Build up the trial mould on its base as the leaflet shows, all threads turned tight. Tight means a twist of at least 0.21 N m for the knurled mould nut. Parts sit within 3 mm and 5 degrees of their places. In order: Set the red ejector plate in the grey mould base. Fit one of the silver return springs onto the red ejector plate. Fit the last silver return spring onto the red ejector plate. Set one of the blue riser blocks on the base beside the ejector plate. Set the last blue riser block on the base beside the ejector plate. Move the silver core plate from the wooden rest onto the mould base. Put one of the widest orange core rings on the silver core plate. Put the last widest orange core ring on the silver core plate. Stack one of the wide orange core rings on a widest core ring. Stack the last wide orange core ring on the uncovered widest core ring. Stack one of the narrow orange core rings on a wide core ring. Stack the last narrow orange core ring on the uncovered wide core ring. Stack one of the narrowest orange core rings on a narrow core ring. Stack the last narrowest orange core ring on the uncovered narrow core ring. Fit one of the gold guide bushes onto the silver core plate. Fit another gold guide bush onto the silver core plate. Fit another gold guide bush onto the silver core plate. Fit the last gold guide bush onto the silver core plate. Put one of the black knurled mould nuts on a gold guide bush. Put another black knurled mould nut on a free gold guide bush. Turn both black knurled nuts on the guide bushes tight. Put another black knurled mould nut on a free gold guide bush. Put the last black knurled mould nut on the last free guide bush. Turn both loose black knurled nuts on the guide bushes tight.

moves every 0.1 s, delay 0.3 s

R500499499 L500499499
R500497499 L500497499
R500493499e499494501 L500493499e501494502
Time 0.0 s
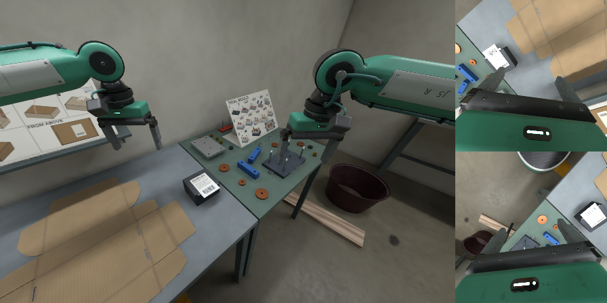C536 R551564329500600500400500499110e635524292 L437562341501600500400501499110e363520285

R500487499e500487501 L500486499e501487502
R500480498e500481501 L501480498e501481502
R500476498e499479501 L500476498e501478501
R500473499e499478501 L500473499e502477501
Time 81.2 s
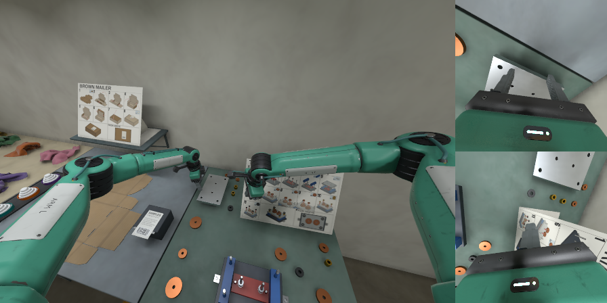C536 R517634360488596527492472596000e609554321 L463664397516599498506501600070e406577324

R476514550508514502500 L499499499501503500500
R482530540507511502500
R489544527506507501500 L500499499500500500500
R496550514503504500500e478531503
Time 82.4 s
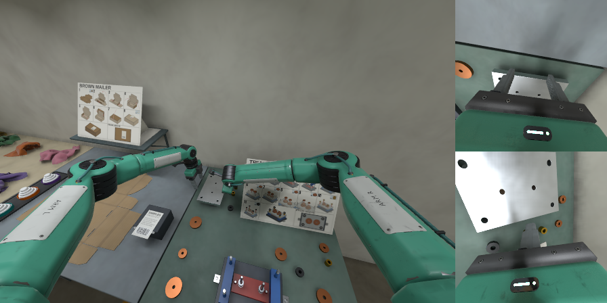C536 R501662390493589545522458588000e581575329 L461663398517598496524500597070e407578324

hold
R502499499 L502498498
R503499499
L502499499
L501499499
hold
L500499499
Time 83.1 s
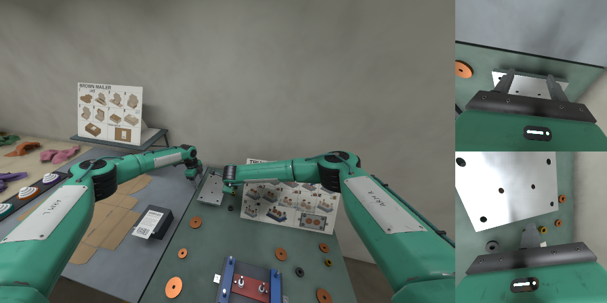C536 R501662390493589545522457588000e582575329 L462663398517598496524500597070e407578324

R500505499 L501505499
R500513499 L502513500
R501521499 L502521501
R502526500 L503525501
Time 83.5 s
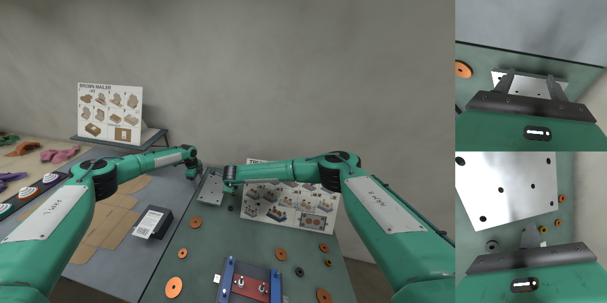C536 R501663390493589545522457588000e582575329 L462664398517598496524500597070e407579324

R499522500 L505520499
R495512500 L507510498
R492503500 L508503497e512502502
R492500501 L509500497
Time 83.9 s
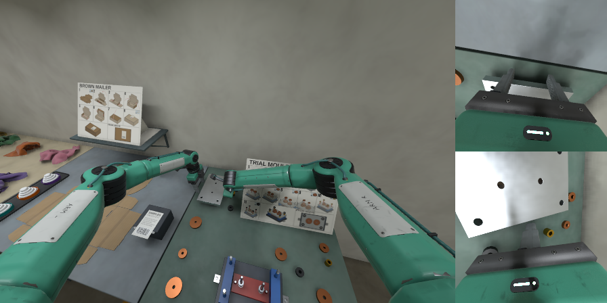C536 R501673390493589545522458588000e579582328 L463674399518598495524500597070e412585324

R492499501 L509498497
R490499501 L511498497
R489499501 L512499496
L513499496
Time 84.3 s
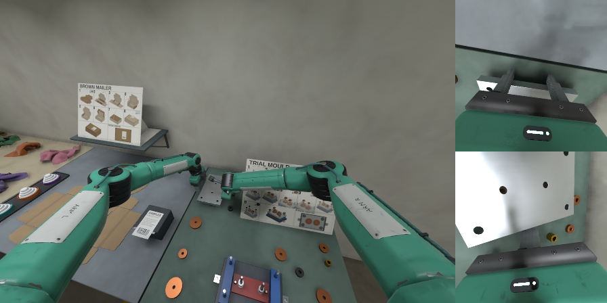C536 R499675391494589545522457588000e576583329 L465676399516599496524500597070e414586325

hold
hold
R489495500 L513494496
R489489500 L513488496
R489477499 L513477496
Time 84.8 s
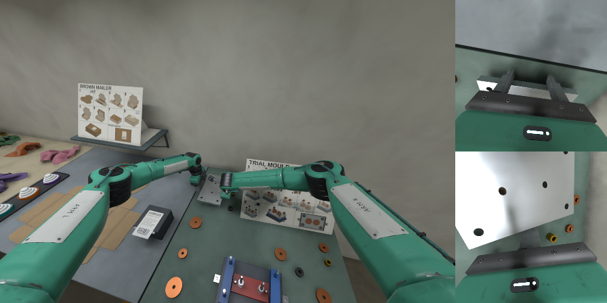C536 R499675392496589545522457588000e575583329 L465676399515599496523500597070e415585325

R490464497 L513467494
R490454494501497503500e507475504 L514457489500500497500e490478502
R492452490501495503500e509472503 L515453482500498497500e484474501
R493458480501490503500 L516459469500494497500e476475496
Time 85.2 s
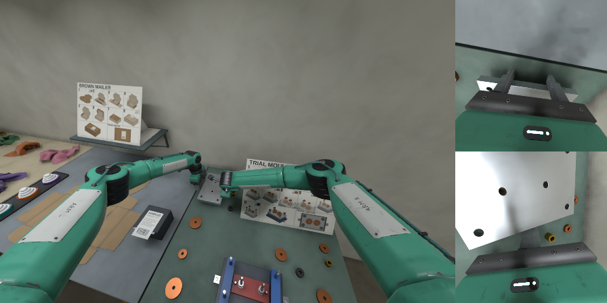C536 R499671391496590544522458588000e577579328 L465671398515599496523500597070e411581324

R495468470501486503500 L518469455500490497500
R497478462500484503500 L520479445500487497500
R497485459500482503500 L521485441499486497500
R496490458500481503500 L522489441499485496500e480489490
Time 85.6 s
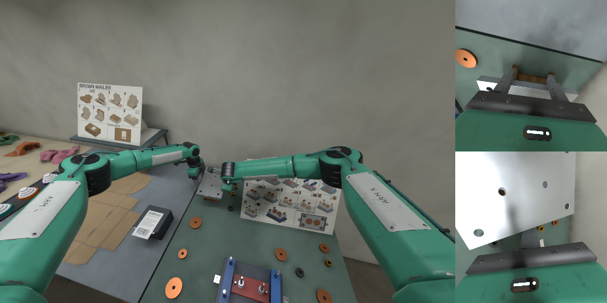C536 R501655385493590544515458589000e586568328 L466655390515599498515500599070e398569321

R495490457501482503500 L522489442500485496500e483489491
R494490456500482503500 L522488442500486497500e487491493
R494490454500481503500 L523488442500486497500e492496495
R495489455500481503500 L525487444500485496500e495497497
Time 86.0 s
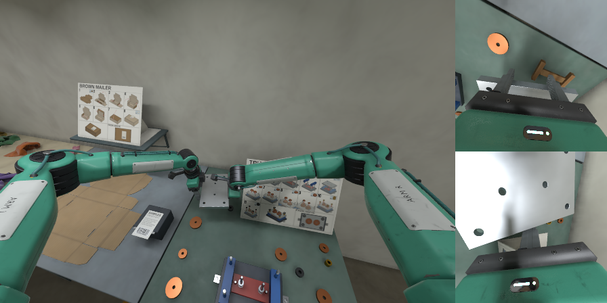C536 R504651370483590541494458591000e598564326 L469652366515599502492499600071e387564316

R497490455499481504500 L528488446500485495500e502498501
R503492457499481504500 L534489450501485496500
R510490461499480504500 L542488456501485496500
R517491465499480503500 L549488461501485496500
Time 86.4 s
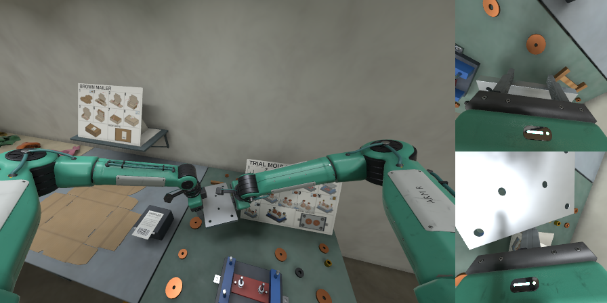C536 R507648354475590536473458587000e607560322 L474649341513599505468499595071e383561314

R521491468499481503500 L553488467501485496500e544507522
R523491469498481504500e531484477 L555489470502485496500
R524491468498481503500e531484475 L555489472502486496500
R523491468498482503500e534495471 L555489474502486496500
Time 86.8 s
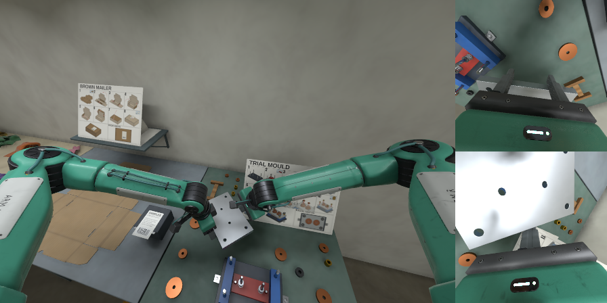C536 R517645342467590529453458577000e621555314 L488646321511599508446499584071e396563322

R523492467498482503500e534502468 L555489475502485496500
R523493466498482503500e532507466 L554489476503485496500
R522493466498482503500e530507465 L552490478503486496500
R517494469497485502500e522504472 L545491483503488497500
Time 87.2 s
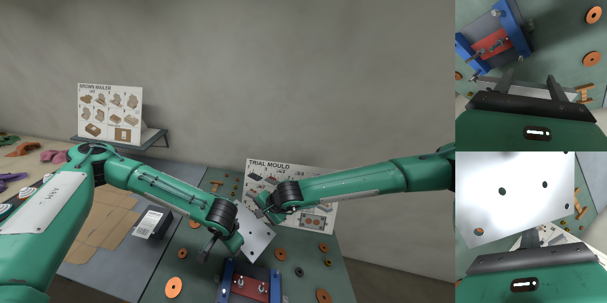C536 R531642333461590519436458564000e635551301 L508643306509599511428499569071e420568329

R511495472497487502500e517505477 L536492489503490497500
R504497477498490502500e512509483 L526493497503494497500
R500498480497493502500e508510488 L518494502503497497500
R495498483497496502500
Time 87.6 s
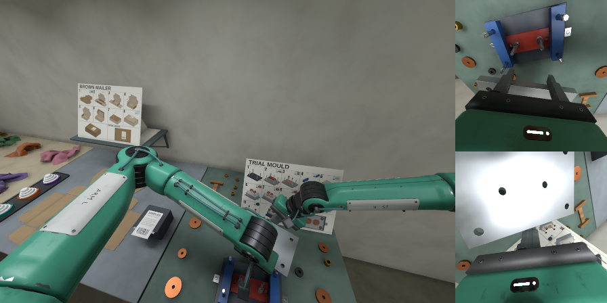C536 R543640326458590511424458550000e645553287 L525641294506599513415499553071e442572330

L507496509503500497500
hold
hold
hold
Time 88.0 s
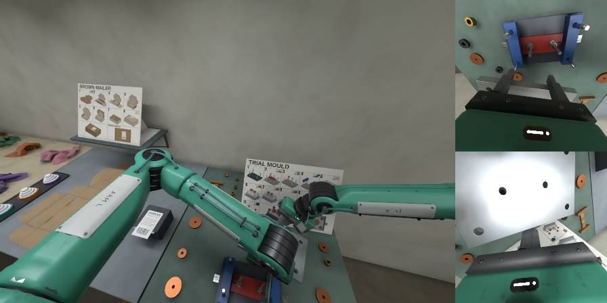C536 R546639323457590509421458545000e648555284 L530640291506599512413499549071e447573330

B499500502
B497500505
B495499507
B494499508
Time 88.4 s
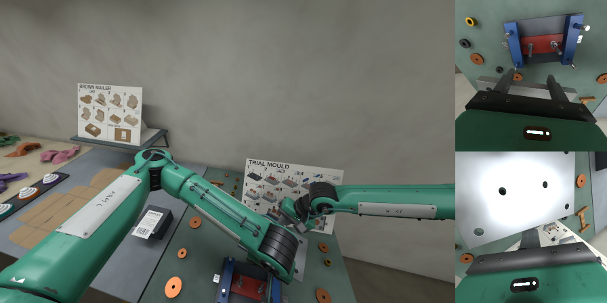C536 R546639323457590509421458545000e648555283 L530640291506599512413499549071e447573330

B493499510
R492498486 B491499512
B490498513
L505496510504500497500 B490498513
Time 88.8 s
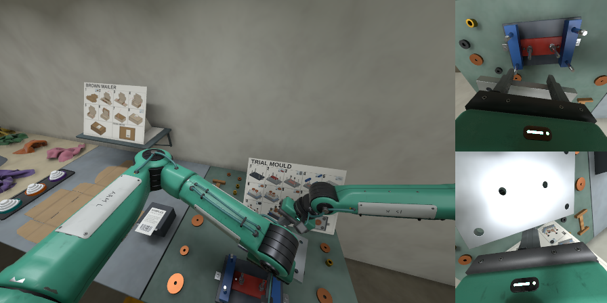C536 R546639323457590509421458545000e648555284 L530640290506599512413499549071e447573330

B490498514
B490498514
B490498514
B491499513
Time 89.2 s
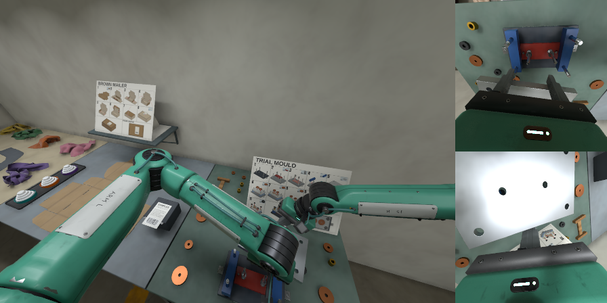C536 R546639323457590509421458545000e648555284 L530640291506599512413500549071e447573330

B492499512
B492499511
B493499509
B495499507
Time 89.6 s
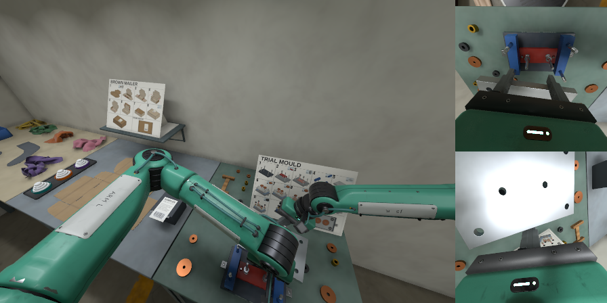C536 R546639323457590509421458545000e648555284 L530640291506599512413500549071e447573330

B496499505
B497500504
hold
B499500502
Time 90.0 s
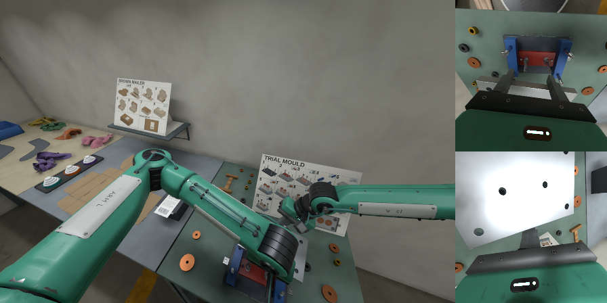C536 R546639324457590509421458545000e648555284 L530640291506599512413500549071e447573330

B498499503
B496499506
L505496510 B495499508
B493499509
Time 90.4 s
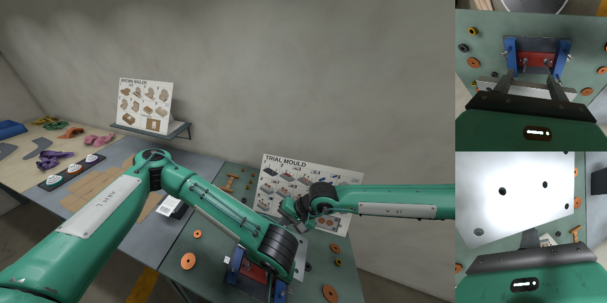C536 R546639323457590509421458545000e648555283 L530640290506599512413500549071e447573330

B492499511
B491499513
B490498513
B490498513
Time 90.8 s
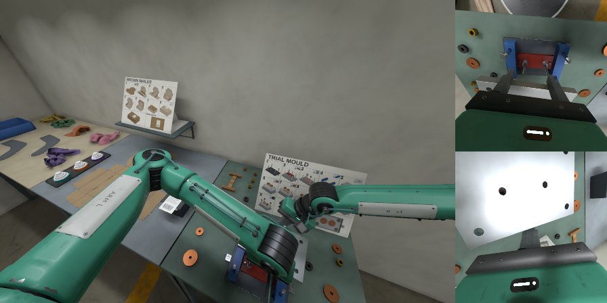C536 R546639323457590509421458545000e648555283 L530640290506599512413500549071e447573330

B490498514
B490498514
B490498514
B491499513
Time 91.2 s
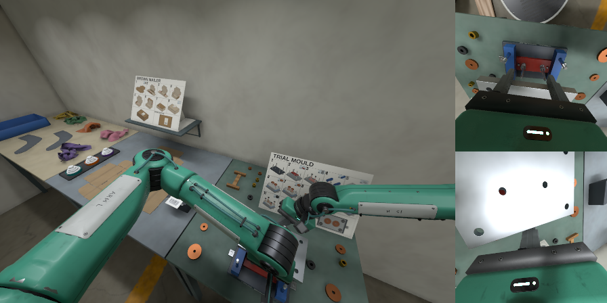C536 R546639323457590509421458545000e648555284 L530640291506599512413500549071e447573330

B492499511
B493499509
B495499507
B496499506
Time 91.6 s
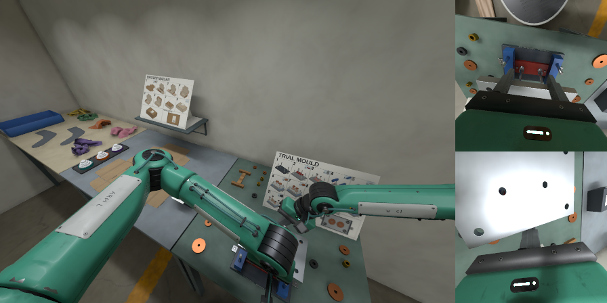C536 R546639324457590509421458545000e648555284 L530640291507599512413500549071e447573330

hold
B499500502
B498500503
B497500504
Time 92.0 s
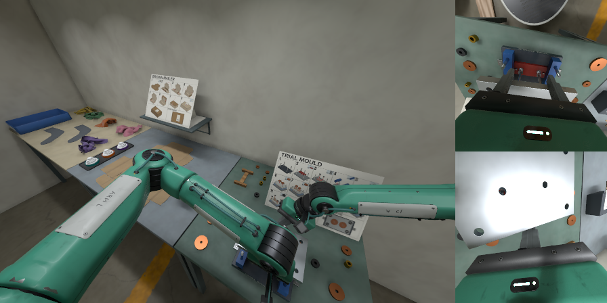C536 R546639324457590509421458545000e648555284 L530640291506599512413500549071e447573330

B498500503
hold
hold
hold
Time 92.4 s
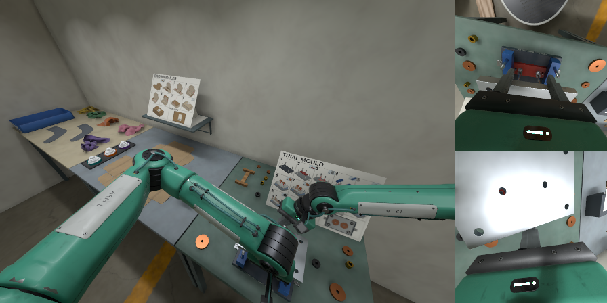C536 R546639323457590509421458545000e648555284 L530640291507599512413500549071e447573330

hold
hold
hold
R492501486 L504499510
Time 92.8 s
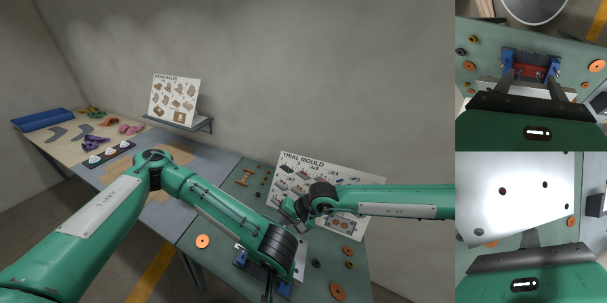C536 R546639323457590509421458545000e648555283 L530640291506599512413500549071e447573330

R492505487 L504502510
R492510487 L504507509
R493513487 L503511509504501498500
R493511487 L503509509
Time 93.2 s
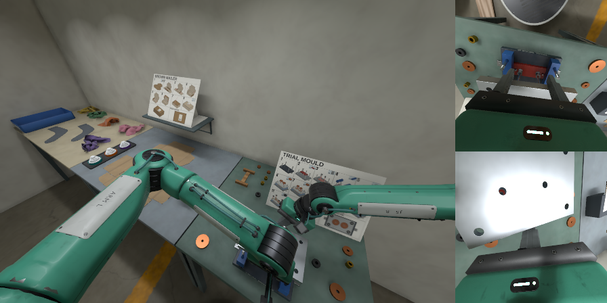C536 R546641324457590509421458545000e648556284 L530641291507599512413500549071e447574330

R493507488 L504505508
R493503488 L504500508
hold
hold
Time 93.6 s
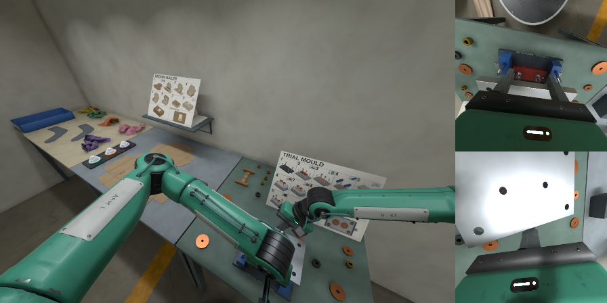C536 R546646323456590509421458545000e647558285 L530647291507599513413499550071e447577329

R492503488 L503500508503500498500
R491507487497498502500 L502504508
R490509487 L501506508503500499500
R490508488497498503500 L501506508
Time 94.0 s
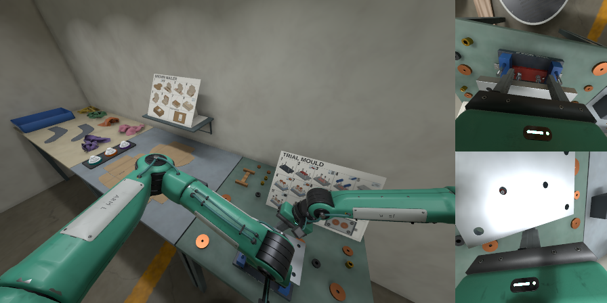C536 R546647323457590508421458545000e647559285 L530647291507599513413500550071e447577329

R491506488 L503504508
R493504488 L504502508
R493503488 L504502508503500498500
R493504488 L504502509
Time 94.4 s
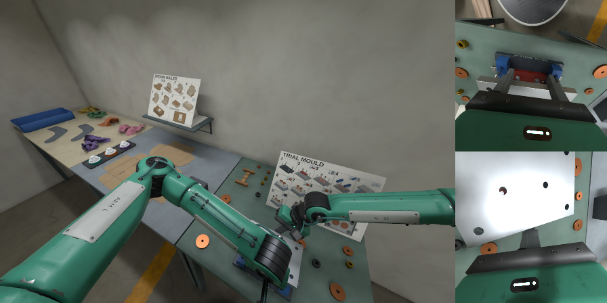C536 R545651323455589508422457545000e646561287 L529651290506599513413499550071e447580329

R493504488 L503503509
R492505488e496501506 L503503509e500498500
R492505488 L504503508e500497501
R493505488 L504503508
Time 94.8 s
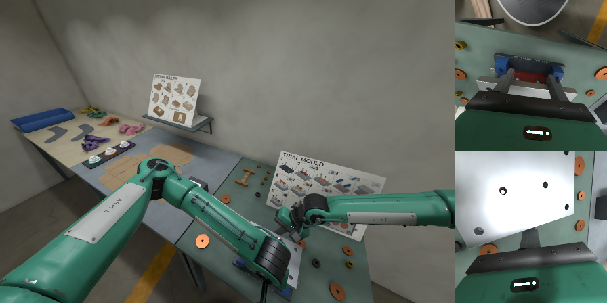C536 R545653323455589508422457545000e646562287 L529654290506599512413499550071e447581328

R493504488 L504503509
R493503488 L504502509
R493503488 L504501509
R493503488 L504501509
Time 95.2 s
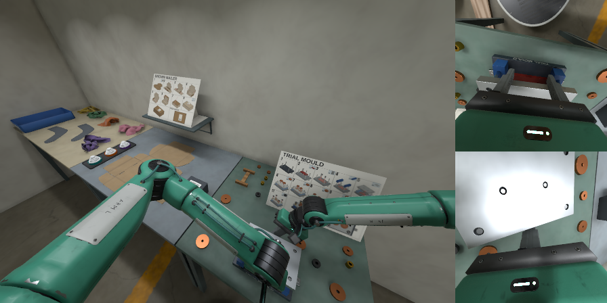C536 R545656323455589508422457545000e645563288 L529657290506599512413499549071e447582328

hold
R493501488 L503498509503500499500
hold
hold
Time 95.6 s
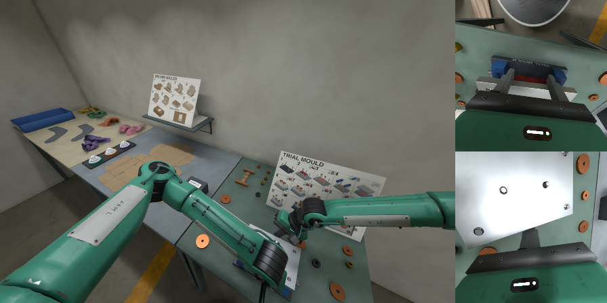C536 R545658323455589508422457545000e645564289 L529659290507599512413500549071e447583328

R493503488498498502500 L503499509504500500500
R493506488499498503500 L503502509505500501500
R492508489499498504500 L503504509505500502500
R493509489 L503505510505501502500
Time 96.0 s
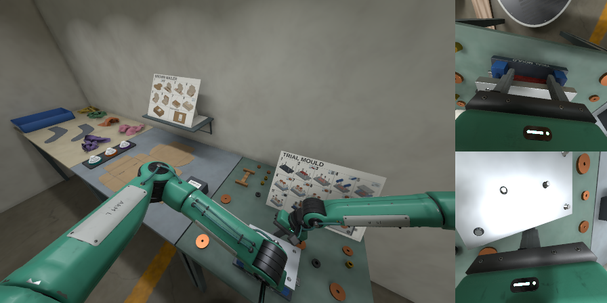C536 R545658323455589508422456545000e645564289 L529659290507599511413500549070e446584328

R493512489498498502500 L503509510
R493514489 L503513509
R493513489 L503512509
R493508489 L503506508
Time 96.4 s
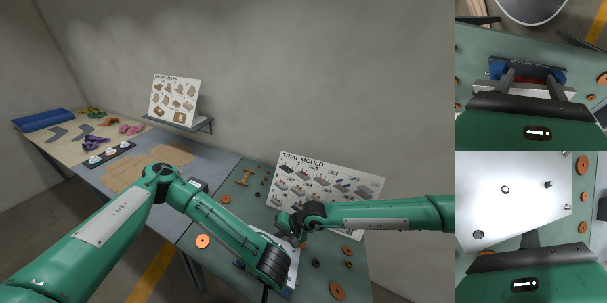C536 R545661324452587509423453544000e645566289 L529661291503599515412495548070e450585328

R493505489 L502503508
R493504489 L502502508
L503501508
hold
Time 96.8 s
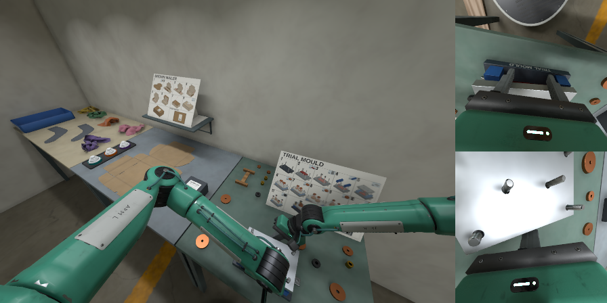C536 R545666323452587508423453544000e644568289 L529666290503599514412495548070e449587327

R493499490
hold
hold
R495498493 L502497505
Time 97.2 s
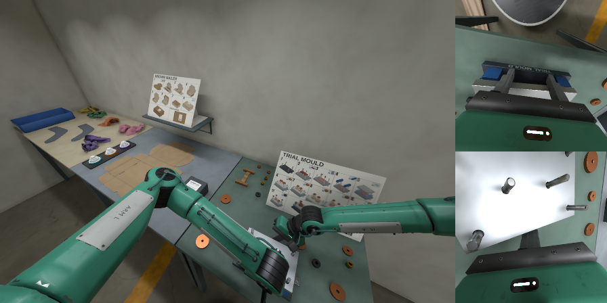C536 R545667323452587508423453544000e644569290 L529667291502599515413495548070e450588326

R497498496 L500497502
R499498500 L498497498
R501498504 L496497494
R503498506 L495498492e499498501
R503498506 L495498492
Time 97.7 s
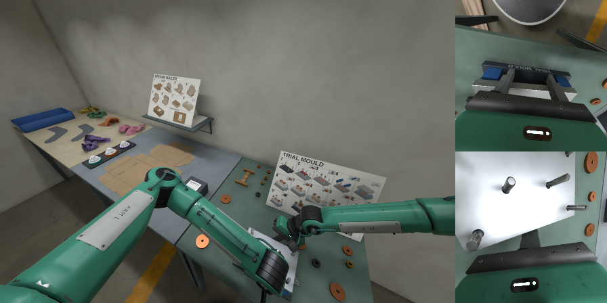C536 R545667323451587507423453544000e644569290 L529667291503599516413495548070e449588326

R502493503 L497493495
R500486500 L498485498
R499474499500500499500 L499470499
R499462499500500497500 L499457499
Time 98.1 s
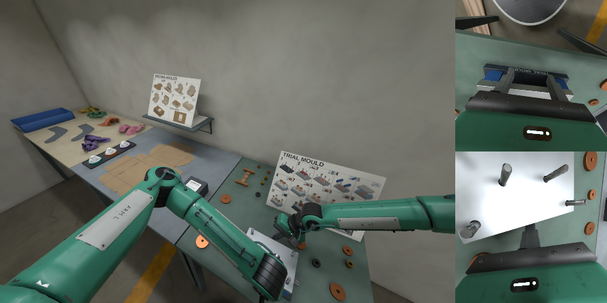C536 R546666326451587506423453543000e644567290 L528666288504599517413495549070e449587327

R501455499499499489500 L494450504e492469507
R503455498498497480500 L487448511e483465507
R504466499497497473500 L476458522e466469506
R505480499497498470500 L465473532
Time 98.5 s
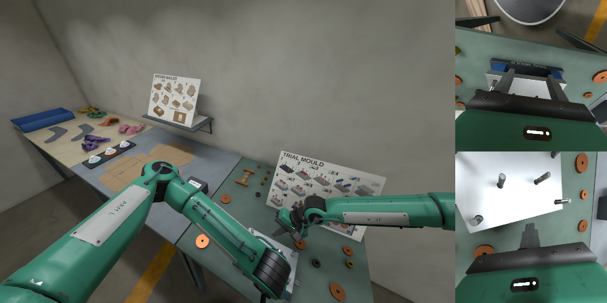C536 R547654326454589506421456544000e646560288 L527652288504599517413495549070e447578329

R504490499498499476500 L459487539
R503495499498500485500 L457497540
R503498498499500492500 L458501540
L459501539
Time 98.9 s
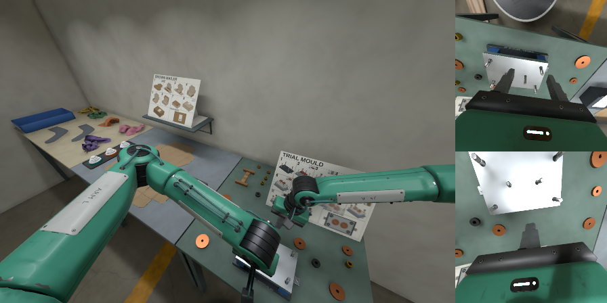C536 R549642325490600501409490541000e634549301 L516636299504599517413496549070e428567331

L461501536
L465502532e460491486
L475501523e475492490
Re498498502 L485500514e485499495
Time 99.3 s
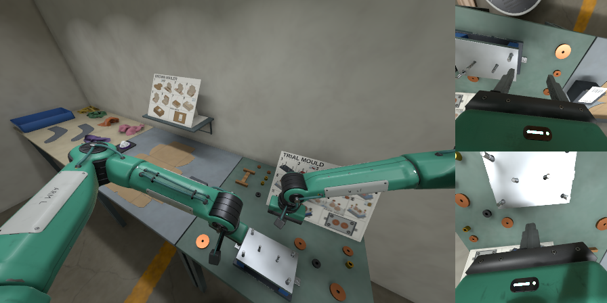C536 R550641325500600500409500541000e632547304 L498637317504599516413496549070e404565325

L493499506e493502496
Re498499502 Le499499499
hold
hold
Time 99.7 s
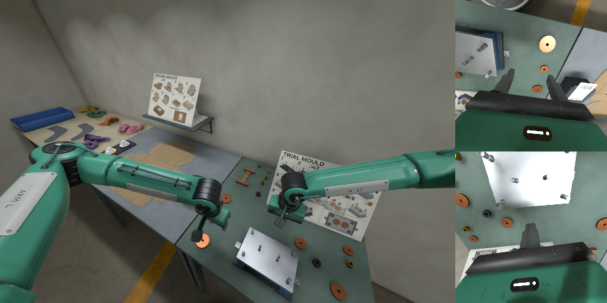C536 R550641325500600500409500541000e631546304 L489637326504599517413496549070e396563322

hold
hold
R498500499 L499500498
R498500499
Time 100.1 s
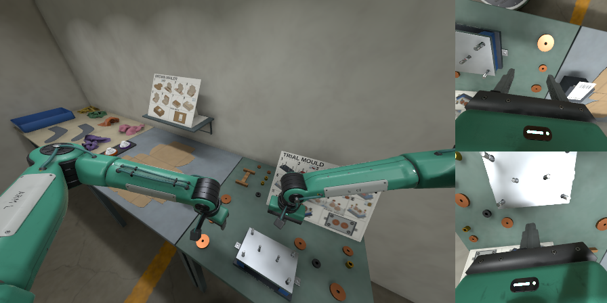C536 R550641325500600500409500541000e631547304 L489637326504599517413495549070e396562322

L499500499
hold
hold
hold
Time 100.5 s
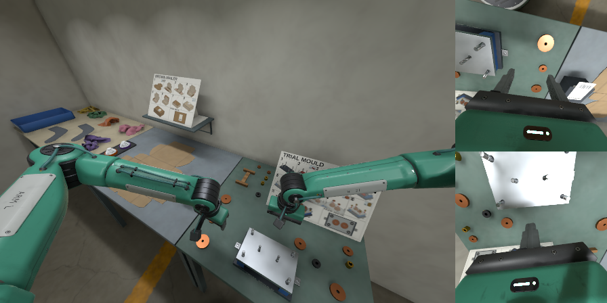C536 R550642325500600500409500541000e631547304 L489638326504599517413495549070e396563322

B499501497
B496504487
B493508473
B490511459
B487515448
B484518438
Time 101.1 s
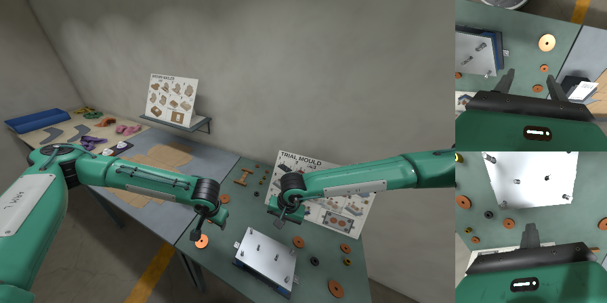C536 R550642325500600500409500541000e631547304 L489638326504599516413496549070e396563321

B483520431
B483521428
B482521427
B483520429
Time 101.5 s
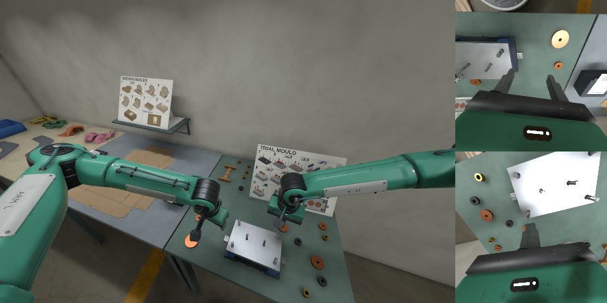C536 R550641325500600500409500541000e631547304 L489638326504599517413495549070e396563322

B484519434
B486517442
B488513452
B491510465
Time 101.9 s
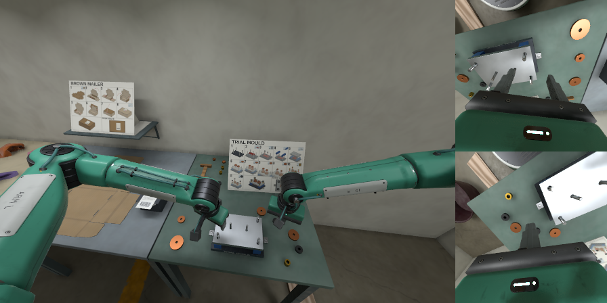C536 R550642325500600500409500541000e631547305 L489638326504599517413495549070e395563322

B495506479
hold
hold
hold
